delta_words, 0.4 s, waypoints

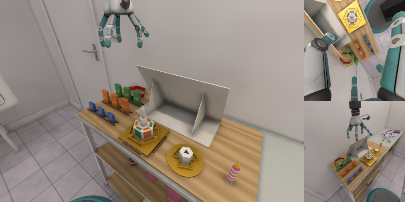R -111 99 564, 0 100 -1, -86 0 52, 136, tips 0 -76 147, 112 -37 129, 45 61 147, -45 61 147, -112 -37 129. Base. Camera 497, -1 55 83, 100 2 0

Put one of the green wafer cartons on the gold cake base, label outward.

R left 57 down 11 away 86 tipaway 0 close 28t500510500i499500500m490486500r510486500l501500500
